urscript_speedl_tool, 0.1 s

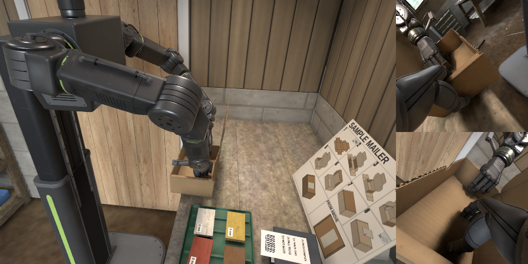R 16 606 728, 1 100 0, 19 0 98, 59, tips 12 3 104, 16 74 105, 3 76 105, -11 77 102, -23 78 91. L 22 600 883, -1 100 -2, 12 2 99, 5, tips 13 -30 103, 17 -47 104, 4 -49 103, -10 -50 101, -23 -50 91. Base. Camera 1440, 1 48 88, 100 -2 0

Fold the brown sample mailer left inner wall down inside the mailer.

speedl(in_tool([0.000, 0.000, 0.000, 0.00, 0.00, 0.00]), a=5) # right
rq_move(64) # right
set_thumb([0.000, 0.000, 0.000]) # right
set_index([0.000, 0.000, 0.000]) # right
set_middle([0.000, 0.000, 0.000]) # right
set_ring([0.000, 0.000, 0.000]) # right
set_little([0.000, 0.000, 0.000]) # right
speedl(in_tool([0.000, 0.000, 0.000, 0.00, 0.00, 0.00]), a=5) # left
rq_move(255) # left
set_thumb([0.000, 0.000, 0.000]) # left
set_index([0.000, 0.000, 0.000]) # left
set_middle([0.000, 0.010, -0.001]) # left
set_ring([0.000, 0.000, 0.000]) # left
set_little([0.000, 0.000, 0.000]) # left
set_base([0.000, 0.000, 0.00])
